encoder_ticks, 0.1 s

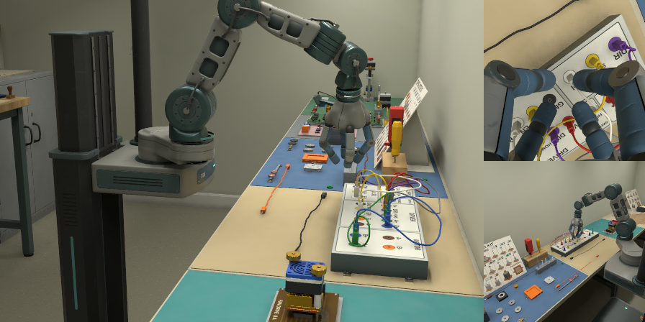R joints 45 -51 19 103 -20 55 12, 552 0 150, 1 20 -98, 98 18 5, 32, tips 0 -26 157, 26 0 157, 0 25 157, -26 0 157. Torso joints 556. Base. Camera 617 -1551 525, -21 95 -24, 98 22 1
2563,1466,2262,3216,1816,2675,2188,32,0,-26,157,26,0,157,0,25,157,-26,0,157,556,0,0,2048

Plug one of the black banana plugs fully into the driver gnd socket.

2553,1474,2240,3255,1773,2641,2320,32,0,-26,157,25,0,157,0,25,157,-26,0,157,556,0,0,2048
